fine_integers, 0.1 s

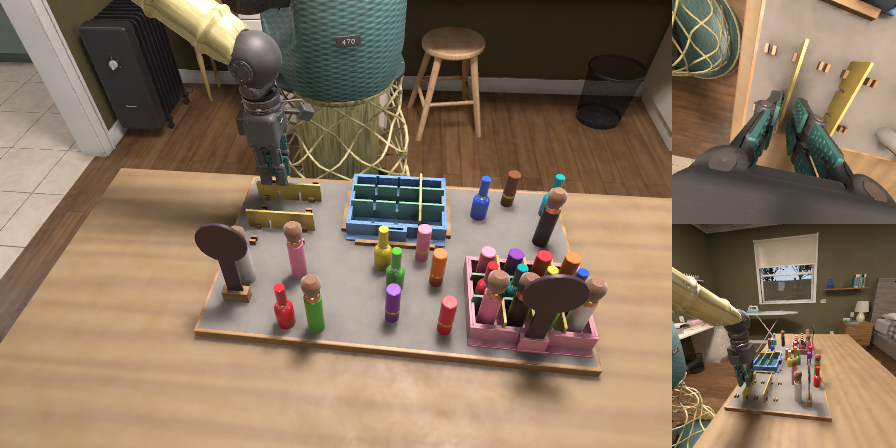R 576 -201 89, 0 0 -100, 96 -27 0, 18. Camera 1295 -151 679, -69 6 -72, 13 99 -5
57624,-20113,8894,-25014,-18953,-25,1798

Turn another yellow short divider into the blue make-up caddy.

57681,-20093,8528,-25006,-19031,-28,1800
